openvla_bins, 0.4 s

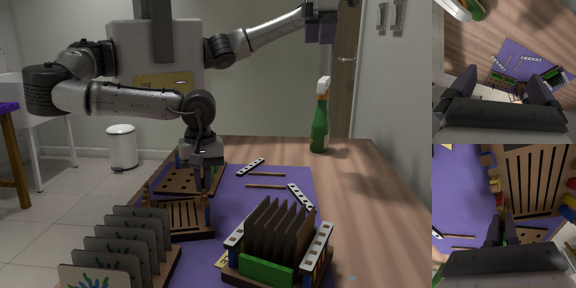R -31 89 771, 3 95 32, -99 7 -11, 9. L 280 -286 925, 3 95 32, 11 32 -94, 94. Base. Camera 413, -3 -95 -32

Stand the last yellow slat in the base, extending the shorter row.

127 134 132 129 127 130 0 128 128 128 128 128 128 255 128 128 128
